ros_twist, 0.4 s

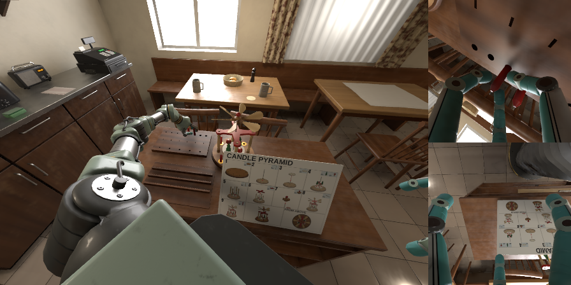R 403 -205 391, 0 0 -100, 0 100 0, 142, tips 0 -82 147, 71 41 147, -71 41 147. L 569 639 67, 56 -8 -82, -81 12 -57, 27, tips 0 22 146, 19 -11 147, -19 -11 147. Base. Head 40 44. Camera 90 55 669, 55 46 -69, 64 -77 0

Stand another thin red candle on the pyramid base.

right_twist: {linear: {x: -0.001, y: 0.000, z: 0.000}, angular: {x: 0.00, y: 0.00, z: 0.00}}
right_gripper: {position: 0.142}
right_thumb: {thumb_x: 0.000, thumb_y: 0.000, thumb_z: 0.000}
right_index: {index_x: 0.000, index_y: 0.000, index_z: 0.000}
right_middle: {middle_x: 0.000, middle_y: 0.000, middle_z: 0.000}
left_twist: {linear: {x: 0.003, y: 0.000, z: -0.006}, angular: {x: 0.00, y: 0.00, z: 0.00}}
left_gripper: {position: 0.023}
left_thumb: {thumb_x: 0.000, thumb_y: -0.010, thumb_z: 0.000}
left_index: {index_x: -0.010, index_y: 0.005, index_z: 0.000}
left_middle: {middle_x: 0.009, middle_y: 0.006, middle_z: -0.001}
cmd_vel: {linear: {x: 0.000, y: 0.000}, angular: {z: 0.000}}
head: {pan: 0.00, tilt: 0.00}
